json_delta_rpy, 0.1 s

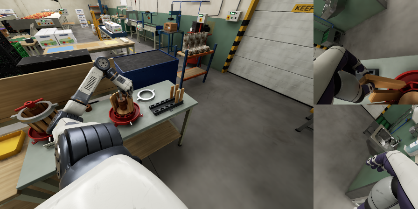R 490 -426 548, 0 0 -100, 100 0 0, 96, tips 15 -12 123, 21 106 124, 4 106 125, -13 107 122, -28 104 102. L 321 587 224, 22 10 -97, -44 90 0, 0, tips 16 -36 124, 17 -58 125, 7 -45 63, -10 -43 56, -22 -42 51. Head 50 43. Camera 104 63 649, 48 56 -68, 76 -65 0

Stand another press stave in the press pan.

{"left": {"position": {"x": -0.7, "y": 1.1, "z": -5.7}, "rotation": {"roll": -0.1, "pitch": -0.2, "yaw": -1.3}}}
